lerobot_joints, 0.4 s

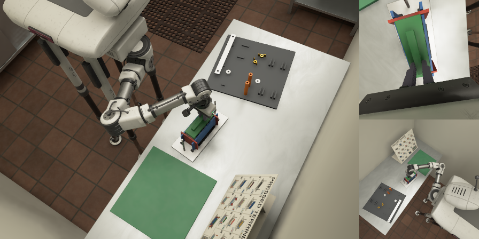R joints 75 100 -74 125 107 -97 -30, 609 -69 130, 1 0 -100, -99 13 -1, 15. Torso joints 627. Base. Camera 964 -615 1416, -30 33 -89, 85 53 -9
{"j1.pos": 74.8, "j2.pos": 99.7, "j3.pos": -74.0, "j4.pos": 125.3, "j5.pos": 106.6, "j6.pos": -96.9, "j7.pos": -29.8, "grip.pos": 14, "t1.pos": 627.2, "forward.pos": 0.0, "left.pos": 0.0, "turn_left.pos": 0.0}

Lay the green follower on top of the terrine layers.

{"j1.pos": 75.1, "j2.pos": 98.9, "j3.pos": -74.9, "j4.pos": 125.9, "j5.pos": 105.4, "j6.pos": -96.3, "j7.pos": -29.8, "grip.pos": 8, "t1.pos": 627.3, "forward.pos": -0.1, "left.pos": 0.0, "turn_left.pos": 0.0}
